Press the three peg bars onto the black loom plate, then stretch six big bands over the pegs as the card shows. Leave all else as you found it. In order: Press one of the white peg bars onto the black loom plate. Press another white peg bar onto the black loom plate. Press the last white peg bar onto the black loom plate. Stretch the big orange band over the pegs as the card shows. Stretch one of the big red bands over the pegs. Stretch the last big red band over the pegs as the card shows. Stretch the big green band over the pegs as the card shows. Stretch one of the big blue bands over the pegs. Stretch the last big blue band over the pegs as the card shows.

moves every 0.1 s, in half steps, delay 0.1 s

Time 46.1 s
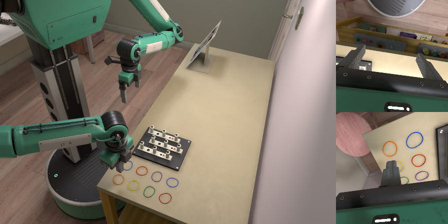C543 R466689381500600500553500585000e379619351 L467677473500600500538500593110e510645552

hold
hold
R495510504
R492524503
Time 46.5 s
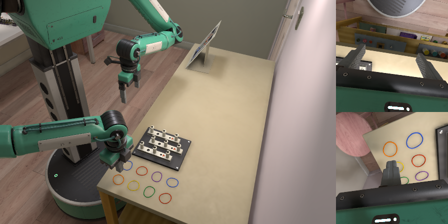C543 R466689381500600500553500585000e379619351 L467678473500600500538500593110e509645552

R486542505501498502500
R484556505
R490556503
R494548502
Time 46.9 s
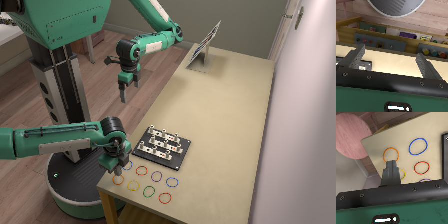C543 R463699382499600500553500585000e377623353 L467678473500600500538500593110e509645552

R498532501
R498520501
R498508501
R498502501500500500526
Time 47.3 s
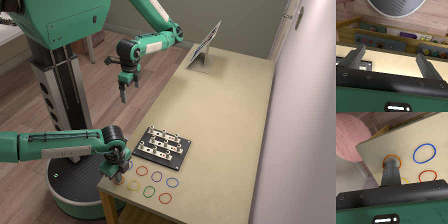C543 R463706382499600500553500585000e378625355 L467678473500600500538501593110e509645552

hold
L500498500
hold
hold
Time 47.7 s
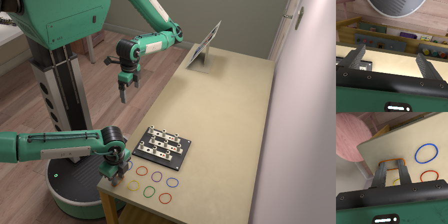C543 R462706381499600500553500585025e377625355 L467678472500600500538500593110e509645552

hold
R501488507
R501470507e503486490
R501442502e499474483
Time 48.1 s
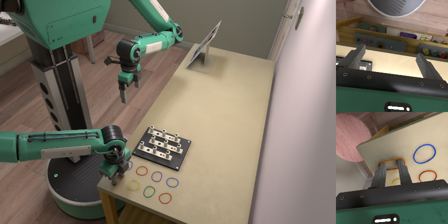C543 R463704382499600500553500585026e377625355 L467678472500600500538500593110e509645552

R505424504e502472483
R524426514501498502500e528480491
R546444530504496505500
R570468542505494509500
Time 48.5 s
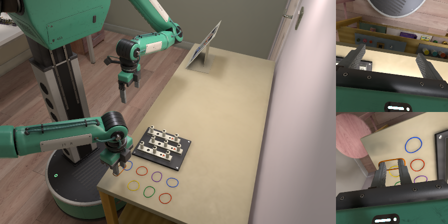C543 R466690384499600501552500586026e379620351 L467678472500600500538500593110e509645552

R585488548506492511500
R588500551506492511500
R585500551505492509500
R583500552503492510500
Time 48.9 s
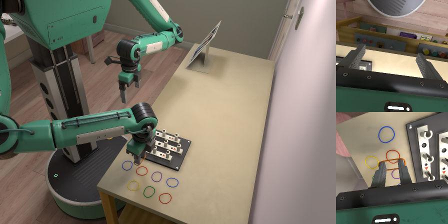C543 R484688394491599505547500588026e400622358 L467678472500600500538500593110e509645552

R585500551505492509500e607494559
R585500551505494509500e602488563
R582500547505494509500
R573500542505494509500
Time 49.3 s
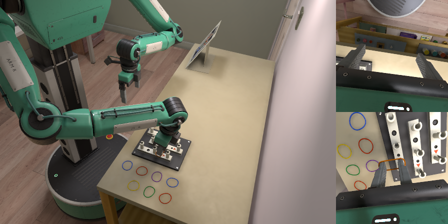C543 R505688406481598508541500591026e427620374 L467678473500600500538500593110e509645552

R564498537502494506500
R549498530502494503500
R536498523502496503500
R524498514
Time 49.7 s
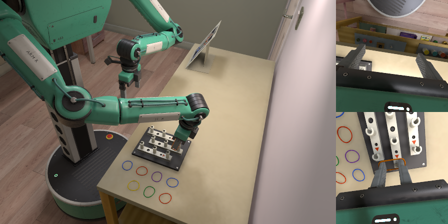C543 R516689412477597510538500592026e438618384 L467678473500600500538501593110e509645552

R515498509501498502500
R505500504
hold
R497498500
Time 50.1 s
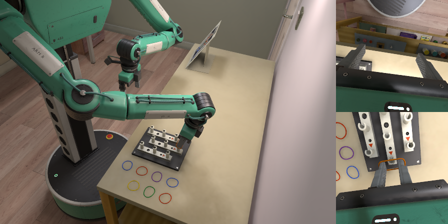C543 R520689413475596510537500593026e443617390 L467678473500600500538501593110e509645552

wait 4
R496498498
hold
hold
hold
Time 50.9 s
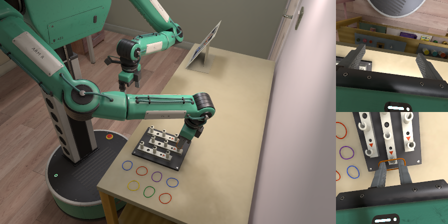C543 R520689413475596510537500593026e443617390 L467678473500600500538501593110e509645552

R494510502499502498500
R491522502
R490528503
R490524503
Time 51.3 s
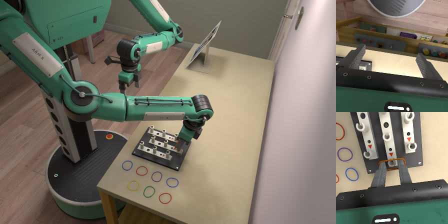C543 R519692413476597510538500593026e442618390 L467678473500600500538501593110e509645552

R484516505
R475506507
R472492509
R469482509e482500474
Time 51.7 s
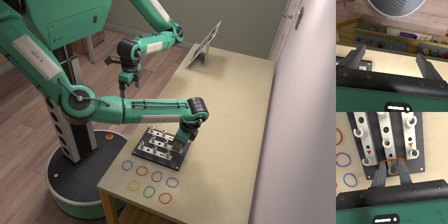C543 R515695415476597510538500593026e440621389 L467678473500600499538501593110e509645552

R470480511
R470484511
R468490515
R467496513
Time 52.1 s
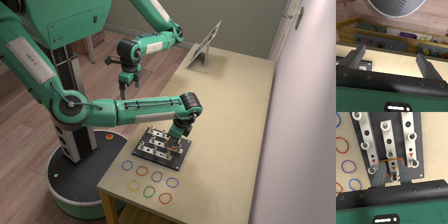C543 R509692417477597509538500593025e435622383 L467678473500600500538501593110e509645552

R470500511
R476506508499500498500
R485516507496500488500
R490526503492500476500
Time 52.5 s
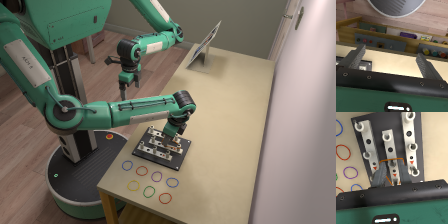C543 R506693419479597508538500593025e432623381 L467678473500600500538501593110e509645552

R493528501487500470500
R497526500488500471500
R508516497494500482500
R515508493
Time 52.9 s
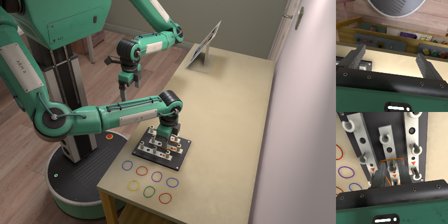C543 R506698418500600500538500592025e425627377 L467678473500600500538501593110e509645552

R521502494
R518502494501500502490
R511500494501500502490
R505498496500500500493
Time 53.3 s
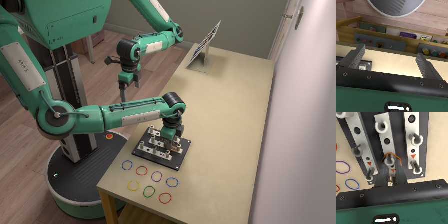C543 R510699417500600500538500592015e426627379 L467678473500600500538501593110e509645552

R502496499
R500494500
hold
hold
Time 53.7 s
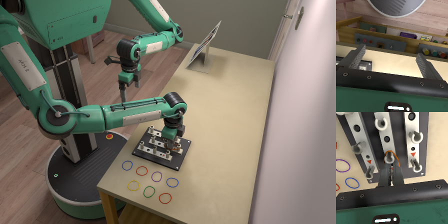C543 R511698417500600500538500593006e427626379 L467678473500600500538501593110e509645552

hold
R499484498
R499470498e505484491
R496456498500498500500e505478484
R491452495500496500500
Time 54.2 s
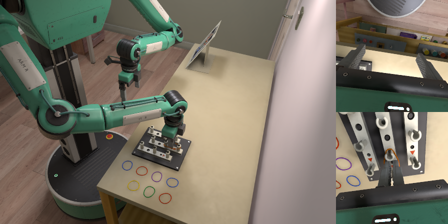C543 R511695416500600500538500593006e427625378 L467678473500600499538501593110e509645552

R469460473500484500500
R444478450500468500494
R430494436501460502500
R426504431501458502500
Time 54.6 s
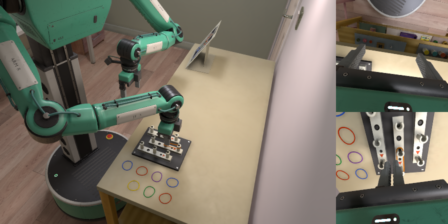C543 R505688411501600500526500597000e422621370 L467678473500600499538501593110e509645552

R431508437500460500500e435480446
R438506447500464500500
R451502457500472500500
R461504467500478503500
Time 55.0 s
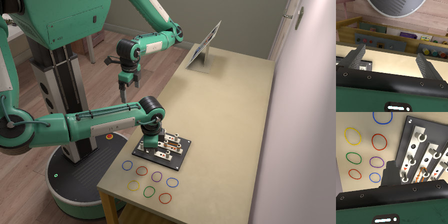C543 R491689397501600500497500600000e408617358 L467678472500600500538501593110e509645552

R476502478500484503500
R485500487500492500500
hold
hold
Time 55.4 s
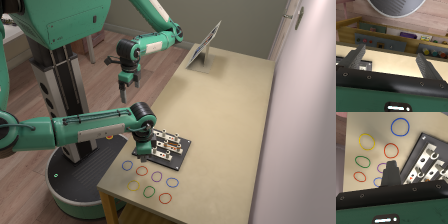C543 R485689392500600500484500599000e402616355 L467678472500600500538501593110e509645552

R498498501
hold
R497500500
R497510500500498500500
R496522501
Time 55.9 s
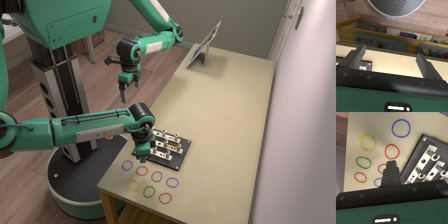C543 R485690392500600500484500599000e401616354 L467678472500600500538501593110e509645552

R494540502
R493556501
R493556501
R498544501
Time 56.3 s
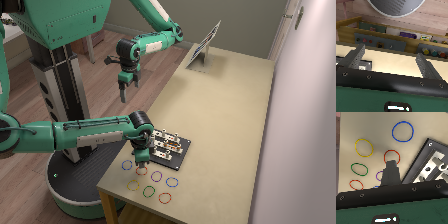C543 R483700392500600500484500599000e401619357 L467678472500600500538501593110e509645552

R498530501
R498518501
hold
R498502501500500500526
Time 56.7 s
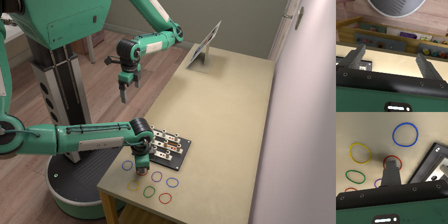C543 R483706392500600500484500599000e401622359 L467678472500600500538501593110e509645552

hold
R498502504500500500500
hold
hold
hold
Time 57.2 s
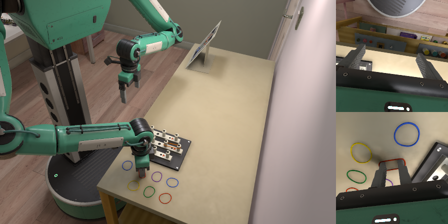C543 R484706391500600500484500599025e401622359 L467678472500600500538500593110e509645552

R498488507e505492496
R498470507e504484489
R501444502
R502428506500498500500
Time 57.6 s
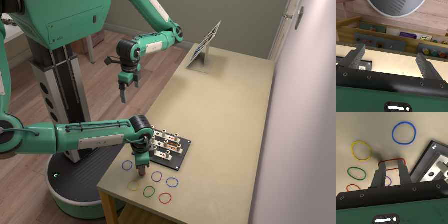C543 R484700392500600500484500599026e401619357 L467678473500600500538501593110e509645552

R517426525502486493500
R534440544506476488500
R550468565508466484500
R559492576508460481500
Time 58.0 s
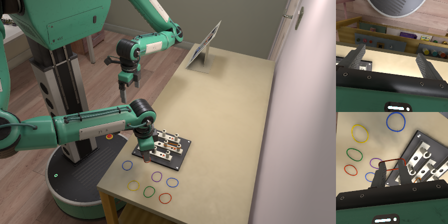C543 R489688398506600503471499596026e403616355 L467678472500600500538500593110e509645552

R555502574508460481500e541508527
R549502566508466484500
R538500552506472485500
R528500542504478489500
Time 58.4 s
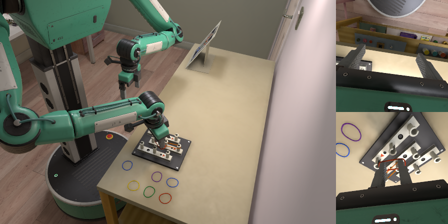C543 R501688413516598512446499584026e411618360 L467678473500600500538501593110e509645552

R518500526504486492500
R511500517504492495500
hold
hold
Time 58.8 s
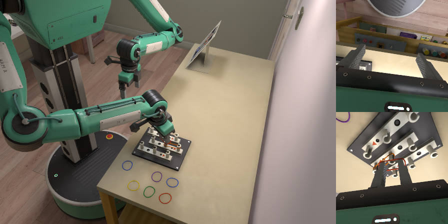C543 R505689418520597516438500579026e414619363 L467678473500600500538501593110e509645552

R498498501
hold
hold
hold
R499510498
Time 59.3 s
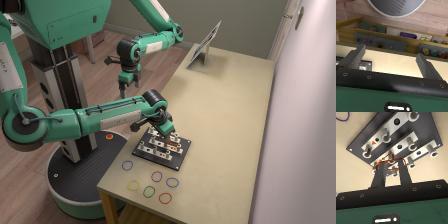C543 R505689418520597516438500579026e414619363 L467678473500600500538501593110e509645552

R500522500
R501528502
R504526505
R510516510
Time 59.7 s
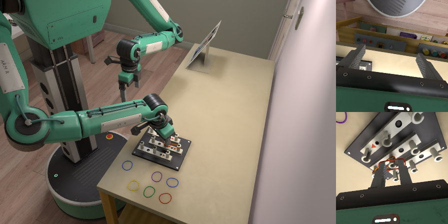C543 R505693418520597516438500579026e414621365 L467678473500600500538501593110e509645552

R517504515
R519490518
R522484518
R522482518
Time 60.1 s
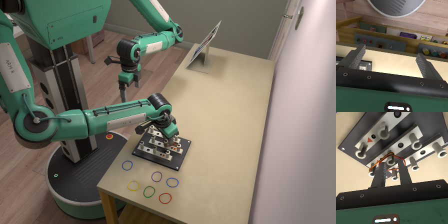C543 R509694422520597516438500579026e418622368 L467678473500600500538501593110e509645552

R522484521
R528492526
R532500528498500501500e541496529
R524514522492500509500e549492538
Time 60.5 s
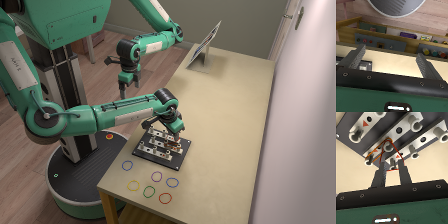C543 R515692426519597516438500579025e423622371 L467678472500600500538500593110e509645552

R511522511485500519500
R501524504480500526500
R496522501480500523500
R489514496488500514500
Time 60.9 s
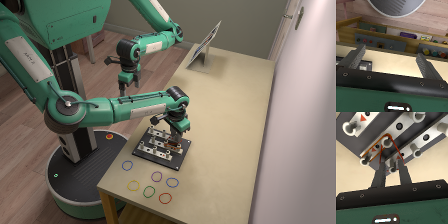C543 R516698427502600502438500579025e436619382 L467678472500600500538501593110e509645552

R483504491
R479500486500500500500
R479500486499500498490
R485500491499500498490
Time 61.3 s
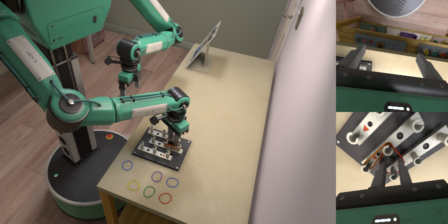C543 R513698424499600500438500579025e435619381 L467678473500600500538501593110e509645552

R492500496500500500490
R495496496
R495494496502500499497
hold
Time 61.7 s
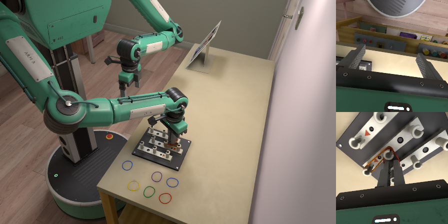C543 R512698423500600500438500579000e433619379 L467678473500600499538501593110e509645552

R497498500500500500508
hold
hold
hold
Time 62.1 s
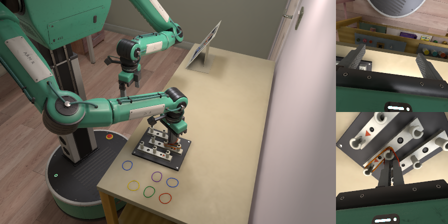C543 R512698423500600500438500579006e433619379 L467678473500600500538501593110e509645552

hold
R497484500
R497468500
R498456497500502500500
R496452488500506500500
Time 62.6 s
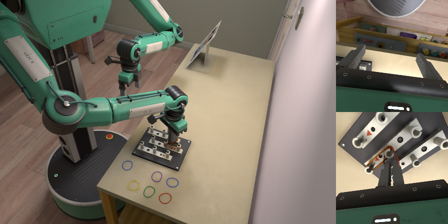C543 R512694423500600500438500579006e433617377 L467678473500600500538501593110e509645552

R494458459500522500500e488480471
R491474426500538500494e476484463
R490492406502548499500e465494461
R490502399502554499500
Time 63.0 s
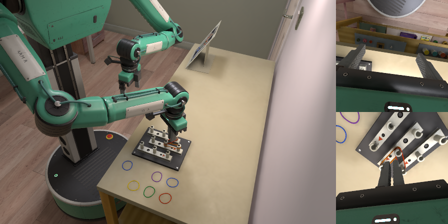C543 R511687415500600500452500587006e430614372 L467678473500600499538501593110e509645552

R487504396500556500500
R487504396500556500500
R489504395500556500500
R489504397500554500500
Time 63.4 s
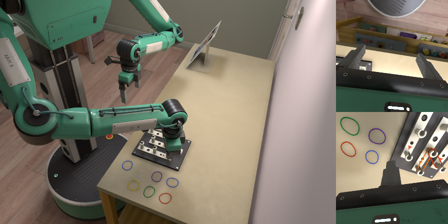C543 R509688392500600500491500600000e421615365 L467678472500600500538501593110e509645552

R492502408499548498500e482492484
R493502419499542498500
R494500436500534500500
R494500449500528500500
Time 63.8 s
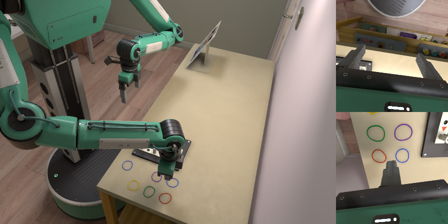C543 R507689370500600500530500595000e416614361 L467678472500600500538501593110e509645552

R496500465499518498500
R495500481499510498500
R497498492498506501500
hold
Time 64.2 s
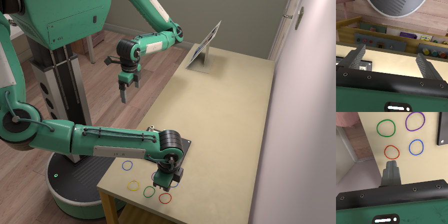C543 R506690364500600500541499591000e415614360 L467678472500600500538501593110e509645552

R498498501500500500500
R498498501
R498500501
R500508503
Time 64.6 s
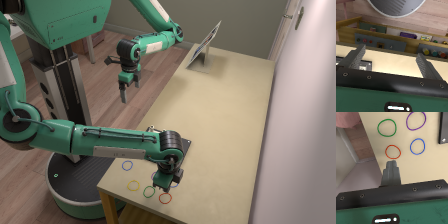C543 R506690363500600500543500591000e415614360 L467678472500600500538501593110e509645552

R498522504
R496540505
R495556506
R496554505
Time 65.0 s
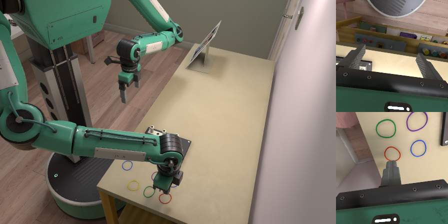C543 R506695364500600500542500591000e416616362 L467678473500600500538501593110e509645552

R497544502499498498500
R497530500
R497518500
R498506501
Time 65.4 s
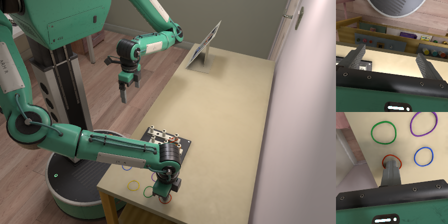C543 R506705364500600500542500591000e417620366 L467678472500600500538501593110e509645552

R498502501500500500526
hold
hold
hold
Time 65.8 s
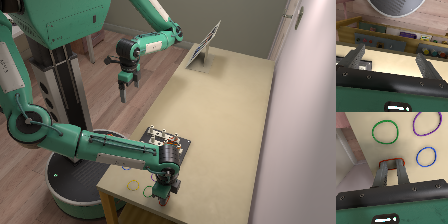C543 R506706364500600500542500591025e417620366 L467678472500600500538501593110e509645552

hold
hold
R501486507
R501468507e499484488
R500440503e494472476
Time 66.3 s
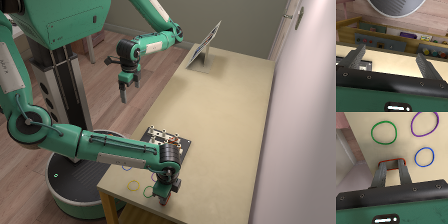C543 R506704365500600500542500591026e417620366 L467678472500600500538500593110e509645552

R498422507499504498500
R496426531498518497500
R497442558494530495500
R498470585492542493500
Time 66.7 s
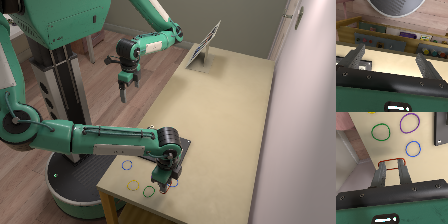C543 R506690369502600498549501587026e414615360 L467678472500600500538500593110e509645552

R499490597491550492500
R497500601488552491500
R496502602488552491500e524528537
R497502601490552490500
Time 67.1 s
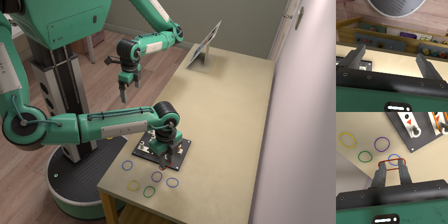C543 R506687389505599488577503564026e415620364 L467678473500600500538501593110e509645552

R498502598490552490500
R497502591491548492500
R496500579492540493500
R496500564494532495500
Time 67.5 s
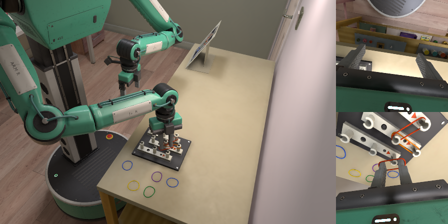C543 R506688409505598479595502532026e421627374 L467678473500600500538501593110e509645552

R495500549495526496500
R495500532498518497500e514506522
R498498520498510497500
hold
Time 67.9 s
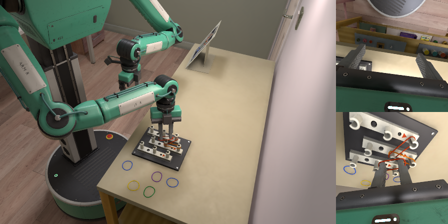C543 R505688419504597475599500515026e425631382 L467678473500600499538501593110e509645552

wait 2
R497498500
R497500500
R497512500
R497524500
